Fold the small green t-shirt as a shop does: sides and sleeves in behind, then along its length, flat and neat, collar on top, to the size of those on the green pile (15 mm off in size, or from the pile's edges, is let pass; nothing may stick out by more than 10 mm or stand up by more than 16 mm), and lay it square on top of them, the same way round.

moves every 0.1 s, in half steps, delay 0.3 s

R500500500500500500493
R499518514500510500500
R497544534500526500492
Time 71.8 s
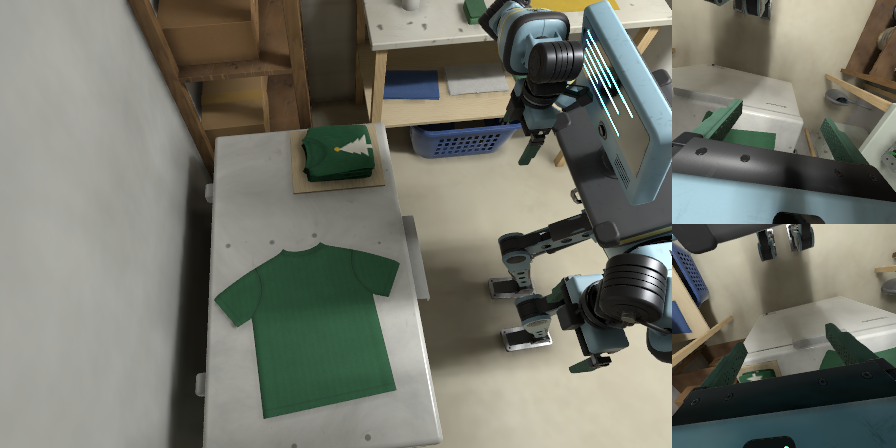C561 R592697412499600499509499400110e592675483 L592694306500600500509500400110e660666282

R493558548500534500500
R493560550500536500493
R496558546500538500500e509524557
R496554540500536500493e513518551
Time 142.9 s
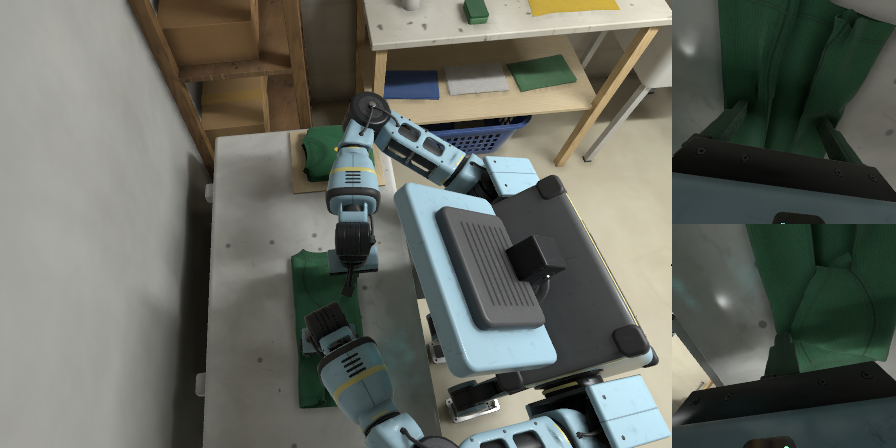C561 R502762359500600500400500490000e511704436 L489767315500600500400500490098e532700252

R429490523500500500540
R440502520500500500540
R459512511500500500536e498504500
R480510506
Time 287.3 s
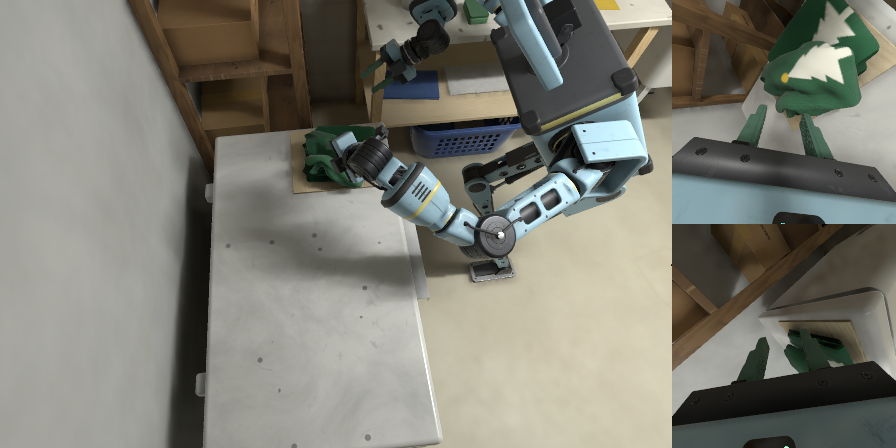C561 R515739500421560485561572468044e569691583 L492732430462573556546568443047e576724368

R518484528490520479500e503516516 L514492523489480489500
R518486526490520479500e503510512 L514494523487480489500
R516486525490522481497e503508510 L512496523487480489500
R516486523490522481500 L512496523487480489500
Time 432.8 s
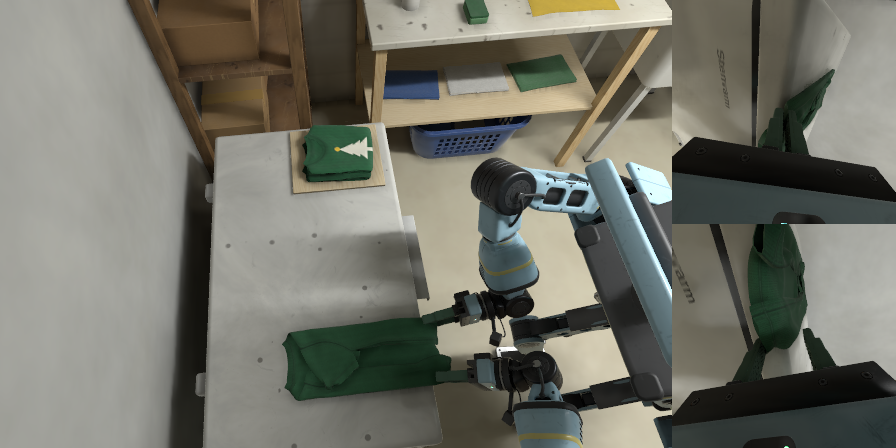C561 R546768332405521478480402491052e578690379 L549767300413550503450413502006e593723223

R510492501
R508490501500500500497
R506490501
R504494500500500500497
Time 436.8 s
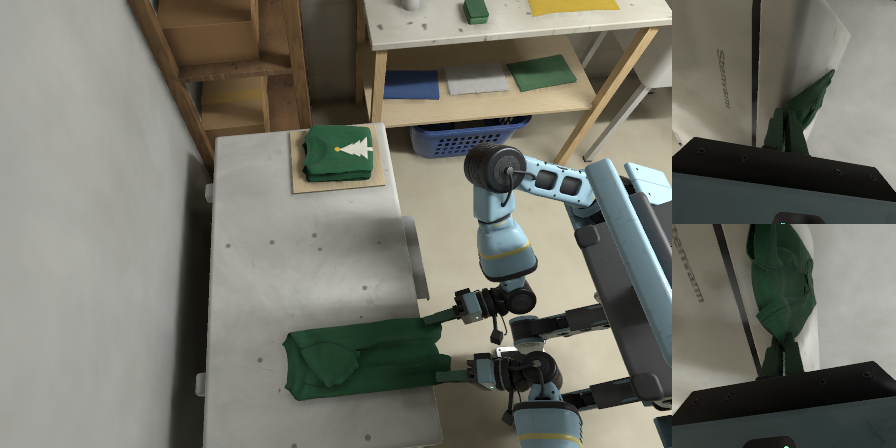C561 R546767332408534479467406490005e576694394 L549767300413550503450413502006e593723223

hold
hold
hold
hold
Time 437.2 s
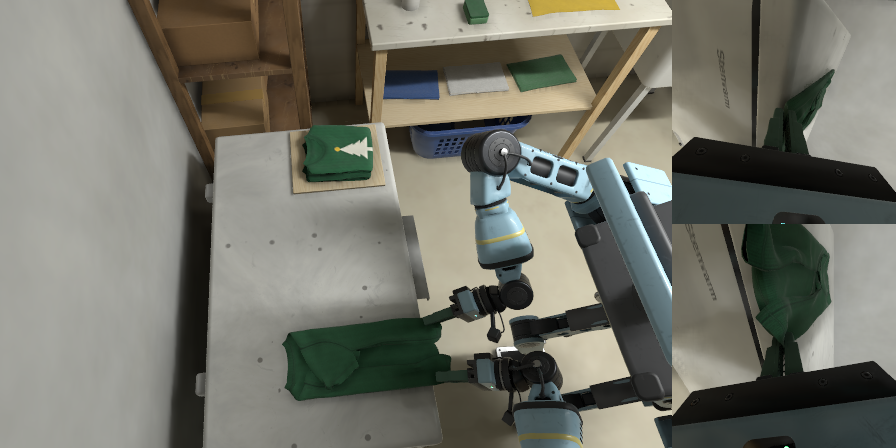C561 R546767332415548479454412488004e576696404 L549767300413550503450413502006e593723223

hold
R500496500501500492500e505496511 L500494500501500494500
R502490502502500484500e510492525 L502488498501500488500
R502484502502500482500e509494529 L502486498501500486500
R502480500502500484500e507498531 L502482500502500484500
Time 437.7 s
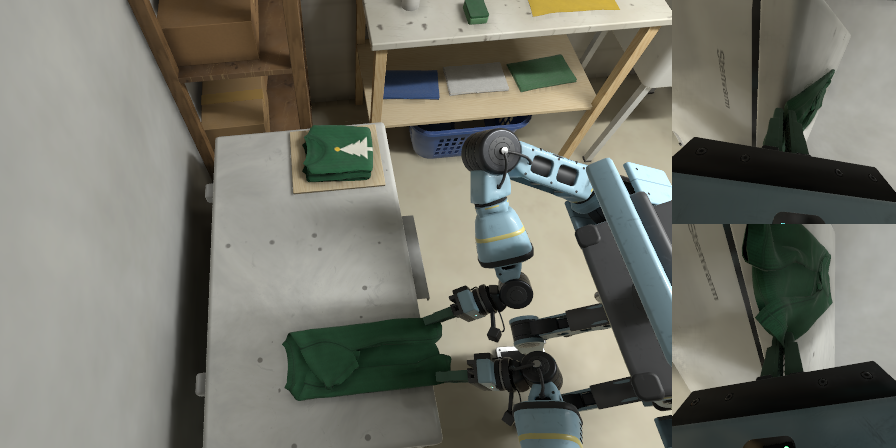C561 R546767332415549479453413488004e576695404 L549767300414550503450414502006e593723223

R504482500502500482500e507502529 L502480500502500482500
R504480502502500482500e507504529 L504480498502500482500
R502478502502500480500e510496523 L502478498502500482500
R502478500502500478500 L502478498500500480500
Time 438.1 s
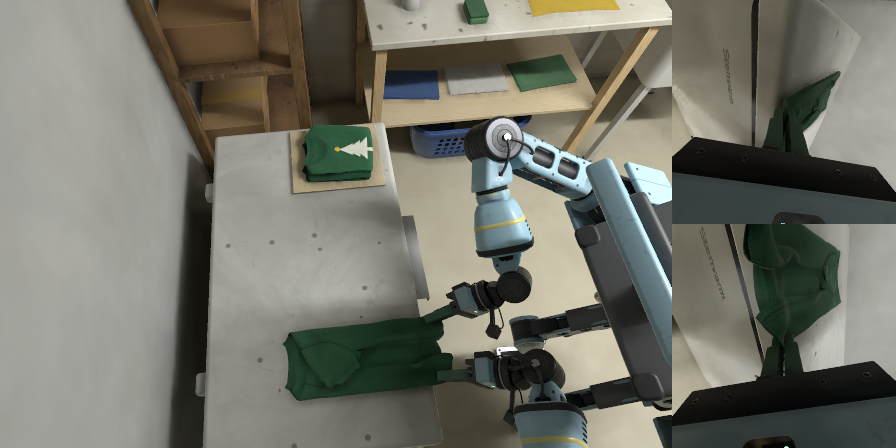C561 R547763332422560480442420487004e578694410 L550763300420560504440420501005e594719222

R502476500502500478500 L502478498500500478500
R502476500502500478500e507496515 L502476500502500476500
R502476500502500478500e501510514 L500476500502500478500
R502476500502500476500 L500474500502500478500
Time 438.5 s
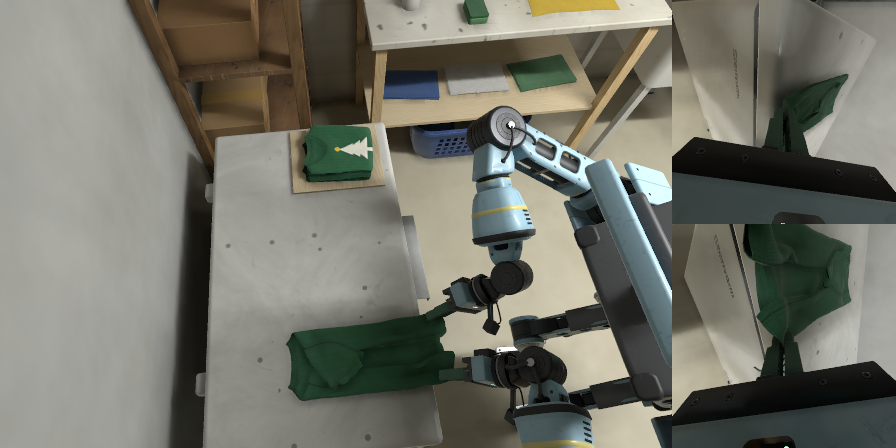C561 R547758332432571481430430486004e580693415 L551758299430571504429430500005e595715220

R500476500502500476500 L500476500502500476500
R498474500502500478500 L498476500502500476500
R498474500502500478500 L498476500502500478500
R498476500502500478500 L498476500502500478500
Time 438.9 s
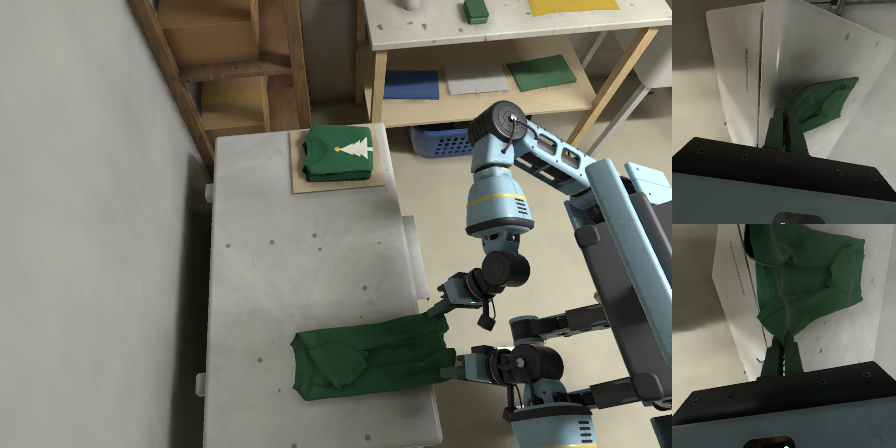C561 R548753332446582483419443485004e581693418 L551753300443582506418443499005e596710220

R500476498502500478500 L498476500502500478500
R498478498500500478500 L496476500502500480500
R498478500502500480500 L496478500500500482500
R498480500502500482500 L496480500500500482500e497486512
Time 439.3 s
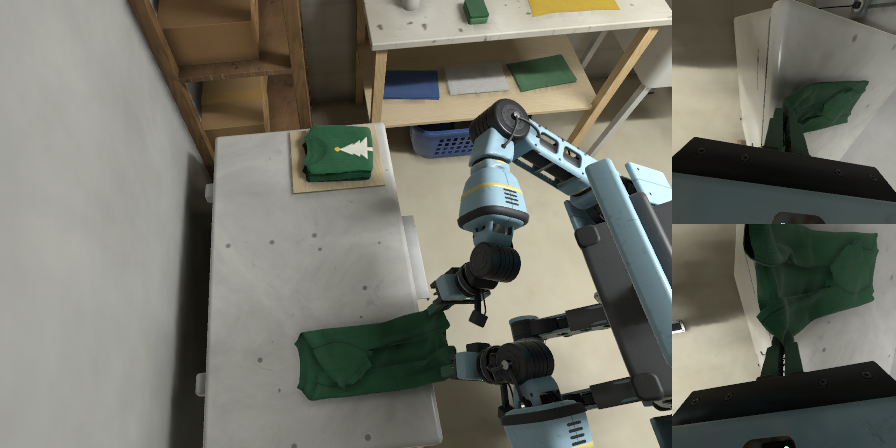C561 R547747332460590484411458484004e582692418 L551747300459591508409459498005e596708222

R496482500502500484500 L496482500502500482500e497488512
R496482502502500484500 L496484498502500484500
R496484500502500484500 L498484498501500486500
R498486498501500486500 L498486500501500488500
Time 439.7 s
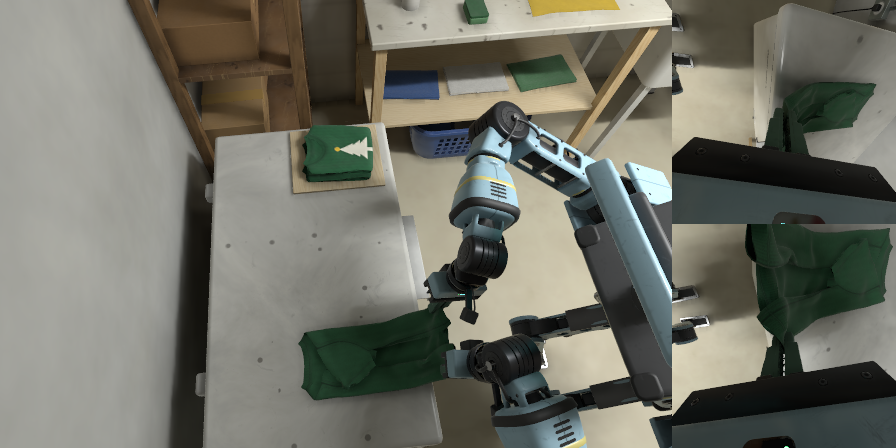C561 R547742332476596485405473483004e581691415 L550742300474596509404474498005e595705225

L498492500501500492500
R500498502
hold
hold
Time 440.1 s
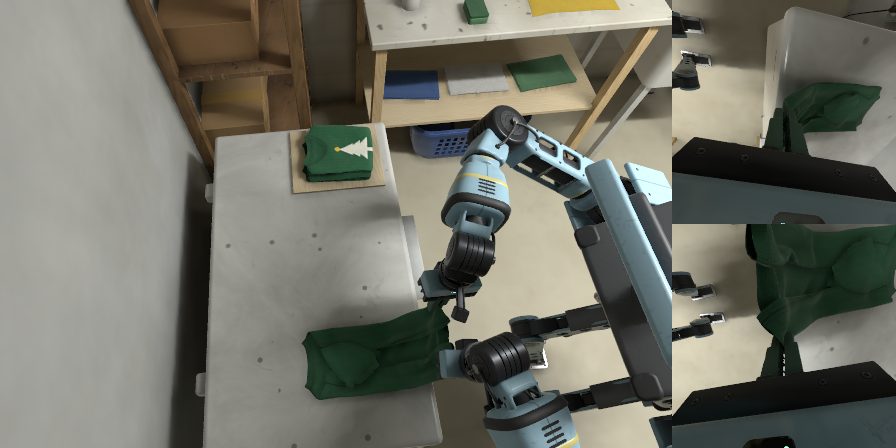C561 R546739332484598486403482483004e580692413 L549739299482598510402482498005e594704227

L500500500
hold
R500504500500500496500 L500504500500500496500
R500508500501500492500 L500508500501500492500
R500512500501500488500 L500512500501500488500
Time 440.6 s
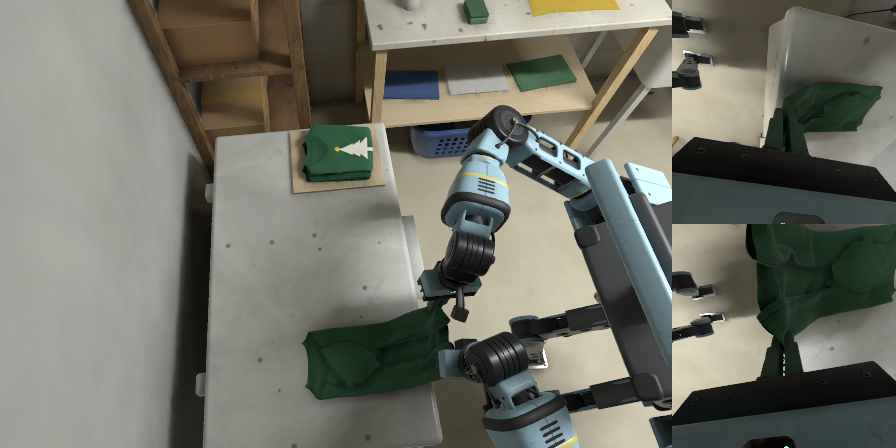C561 R546739332484598486403482483004e580692413 L549739299482598511402482498005e594704227

R500514498501500486500 L500514500501500486500
R500514498501500486500 L500516500499500486500
R500514500501500488500e495504489 L500514500499500488500
R500508500501500492500 L500508500501500492500
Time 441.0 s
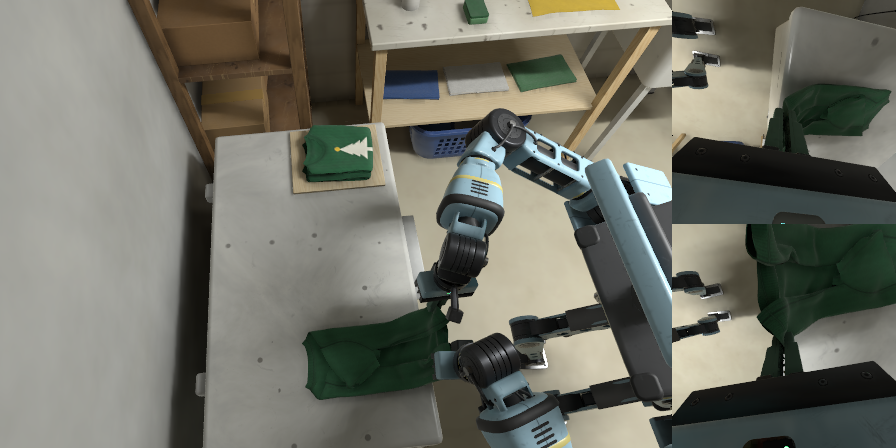C561 R546741332491599487402489483004e579693412 L549741299489599511401489497005e593705228

hold
hold
hold
B504500500
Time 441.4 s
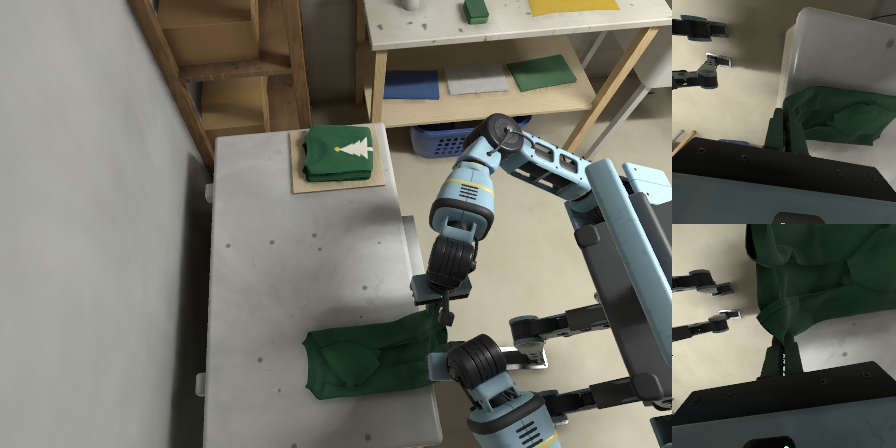C561 R546743332498599488401496483004e578694410 L549743299496599512400496497005e592707230

B514500500
B528500501
B541501501
B551501501
R496502500 B557501501
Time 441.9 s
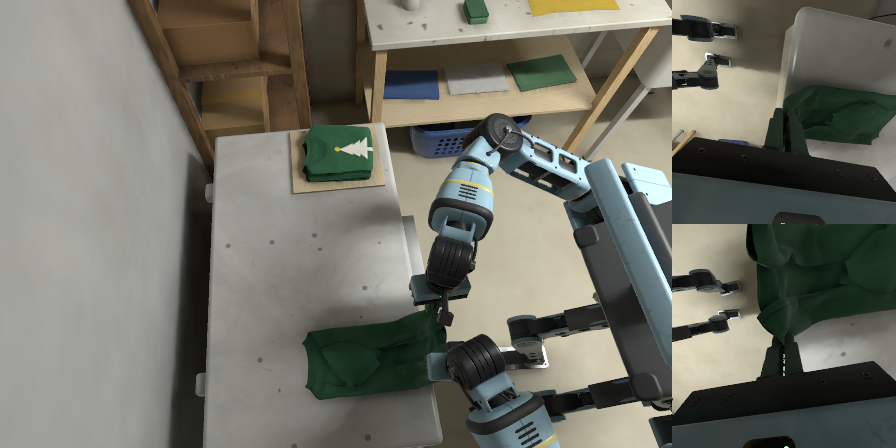C561 R545743332498599488402496483004e576694410 L548743299496599512400496497005e589707230

B558501502
B556502501
B549501501
B539501501
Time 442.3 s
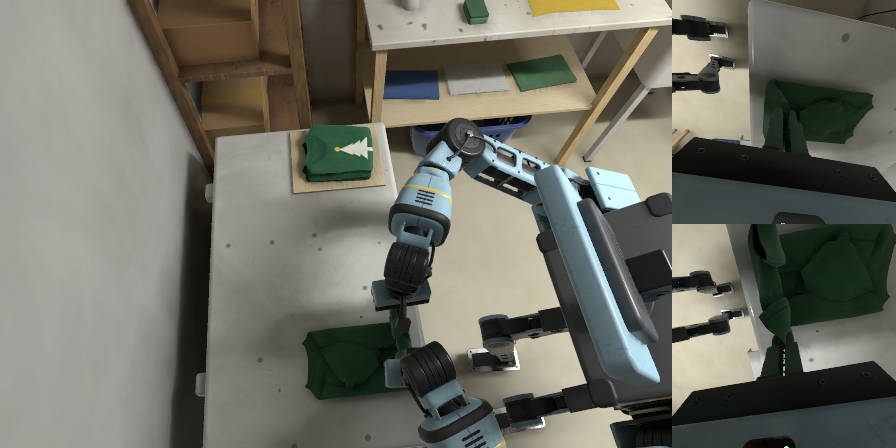C561 R523743329498599488402496483004e554694407 L526743296496599512400496497005e569707227

B527501501
B513500500
hold
hold
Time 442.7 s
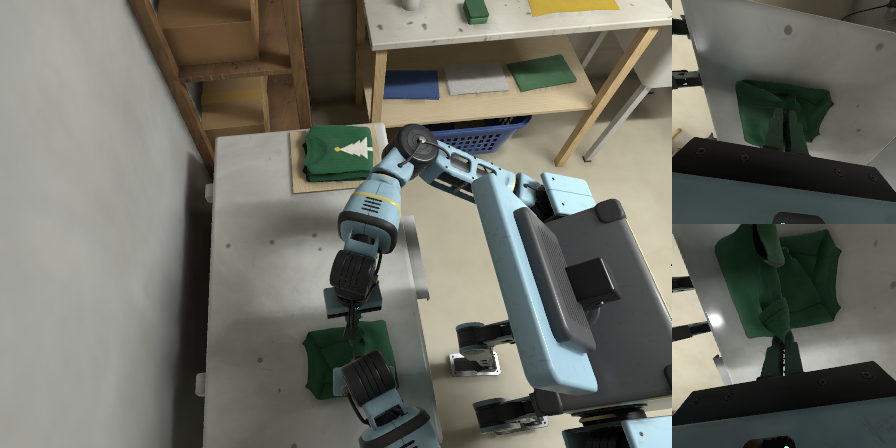C561 R500744326499599488402497482004e532694404 L503744293496599512400497497005e547707224

hold
hold
hold
hold
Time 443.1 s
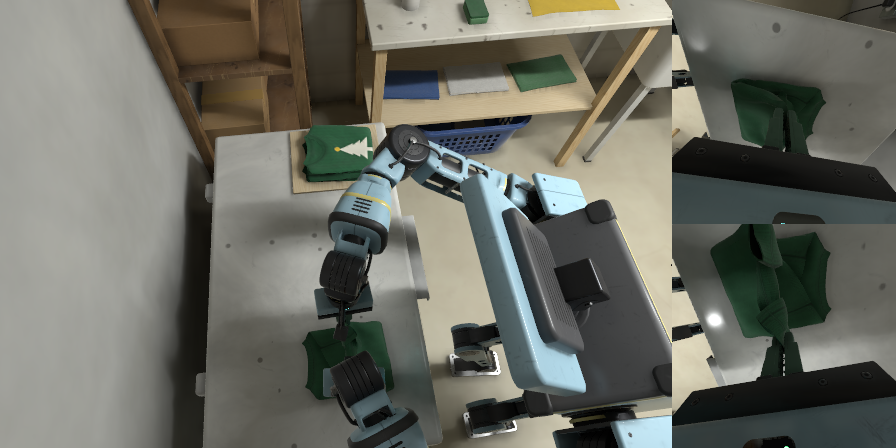C561 R498743326498599488402496482004e529694403 L501743293496599512400496497005e544707223

hold
R494504499501500490500 L492504499501500490500
R486508499502502480500 L484508498502500480500
R480514498503502474500 L478514498503500474500
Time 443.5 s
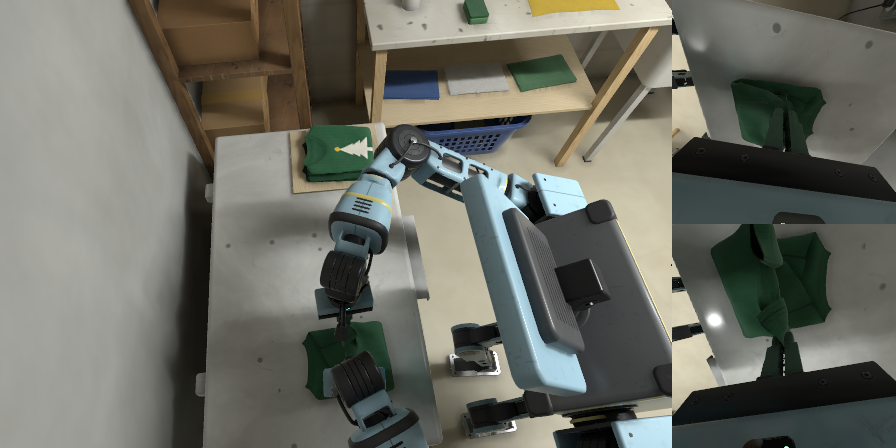C561 R497743325498599488402496482004e529694403 L501743293496599512400496497005e544707223

R480516498503500470500 L476518497503500470500
R480520498503500468500 L478522498503500468500
R478524498503500470500 L478524498501500470500
R478526498503500470500 L478526498501500472500
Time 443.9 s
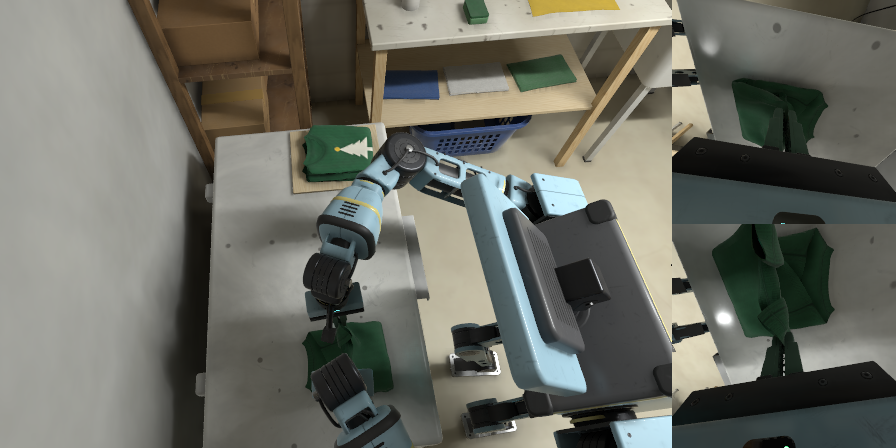C561 R495745325511599489402509483004e526698399 L498745292509599513400509497005e541709228

R482526498503500472500 L480528498503500474500
R486528499503500476500 L484528498503500476500
R486526499502500480500 L486528499501500476500
R488524499502500482500 L490528501500502480500e491500565
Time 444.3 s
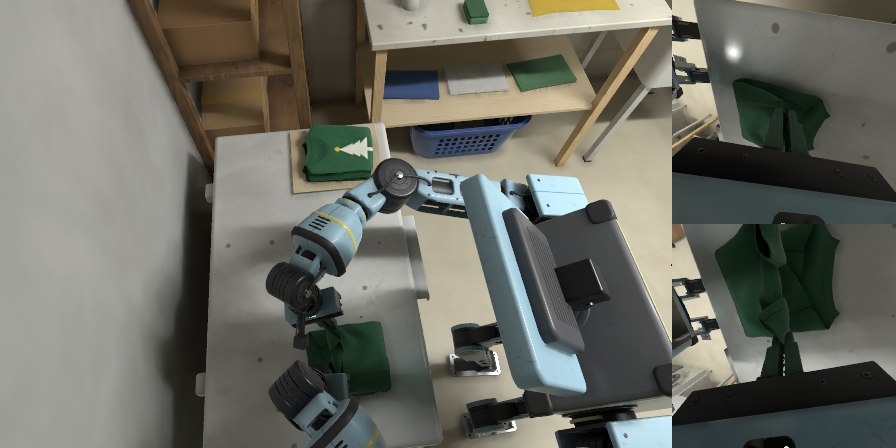C561 R490750325534594491407532484004e523705387 L493750292531594515405532497005e537714239

R492524499501500486500 L490524501501502486500e498492556
R496520498501500490500 L490516497501500492500e499492546
R498514498 L494514497e497498530
R498506500502498498500 Le500500516
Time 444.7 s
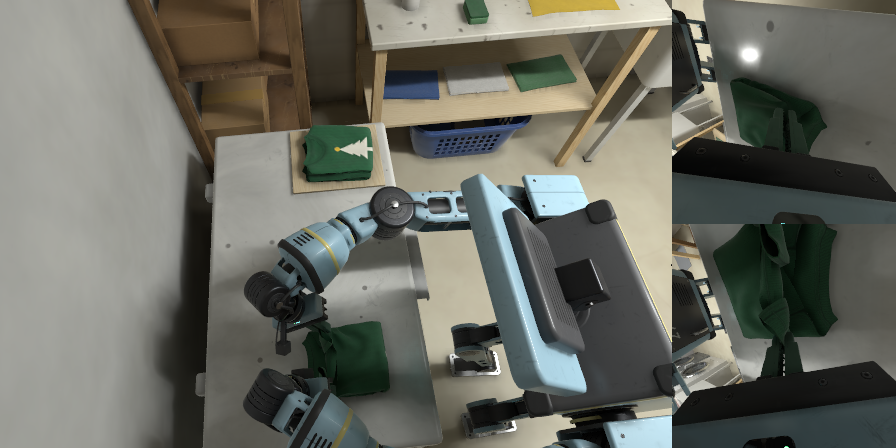C561 R487756324551586492414549485004e522714373 L490757292549586517413550499005e534716255

hold
R500500500500500500500 L500500500500500498500
L500500500
hold
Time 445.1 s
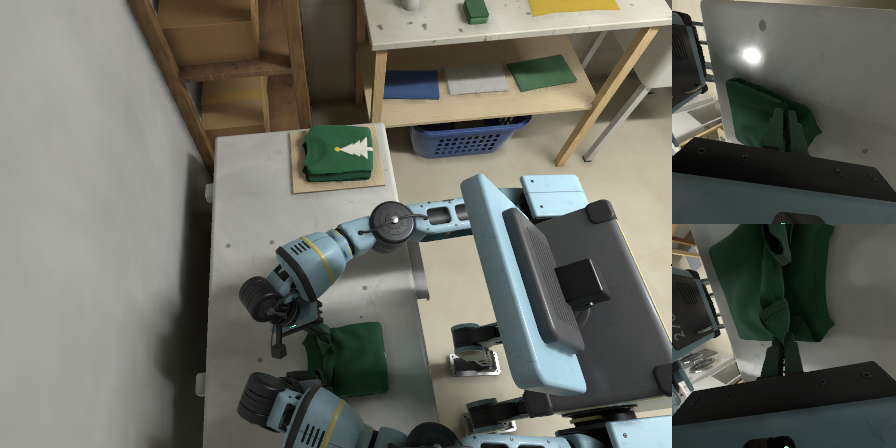C561 R486759324554584493416552485004e522716369 L488759291551584517415552499005e534716259

hold
hold
L502500500
hold
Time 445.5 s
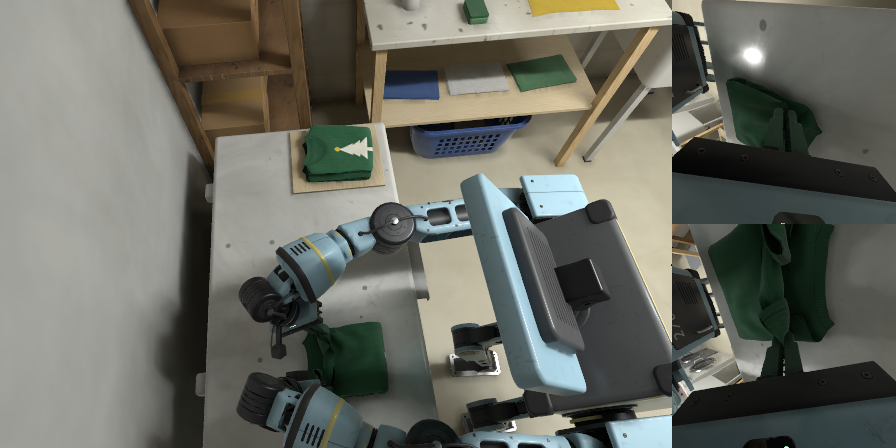C561 R486759324554584493416552485004e522716369 L488759291552584517415552499005e534717260

hold
hold
hold
R500504500 L502504500
